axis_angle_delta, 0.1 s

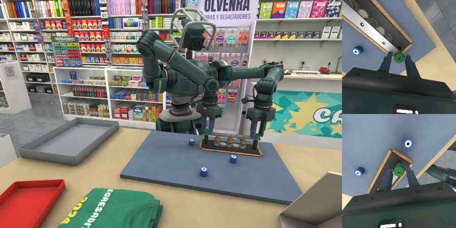R 402 -71 103, 0 0 -100, -97 -23 0, 35. L 515 112 102, 0 0 -100, 1 100 0, 36. Base. Camera 1043 -482 454, -88 32 -35, 34 94 1

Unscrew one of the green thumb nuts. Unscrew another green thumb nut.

right position: 0.0 0.0 0.0; rotation: 0.00 -0.01 -1.00 21.5
left position: 0.1 0.0 0.1; rotation: 0.00 0.00 -1.00 20.9
base: 0.0 0.0 0.0
